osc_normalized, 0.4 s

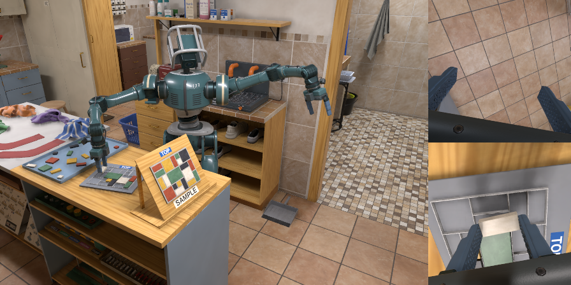R 519 -393 916, -1 0 -100, -99 11 1, 50. L 418 693 1183, 13 34 -93, 85 45 28, 110. Base. Camera 1945 214 1756, -90 -2 -44, -3 100 0

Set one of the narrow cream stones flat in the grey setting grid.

[0.070, 0.023, -0.022, 0.001, 0.001, -0.152, 0.15, 0.000, 0.000, 0.000, 0.000, 0.000, 0.000, -1.00, 0.000, 0.000, 0.000]
